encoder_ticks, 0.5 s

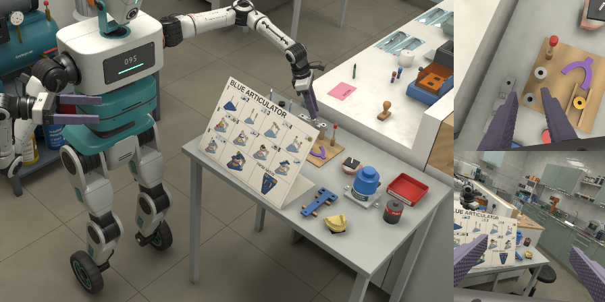R joints 5 40 54 136 -63 81 -28, 341 -254 1247, 59 80 -7, 79 -57 23, 128. L joints 104 81 -111 88 77 -66 -136, 501 584 948, 33 21 -92, 54 -84 0, 36. Torso joints 387. Base. Camera 1530 -913 2218, -54 54 -64, 68 73 5
2100,2502,2665,3597,1334,2971,1733,128,3232,2967,787,3049,2920,1300,497,36,387,0,0,2048

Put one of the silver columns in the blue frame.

2100,2502,2665,3596,1334,2971,1733,128,3169,2951,768,3029,2911,1379,517,36,387,0,0,2048
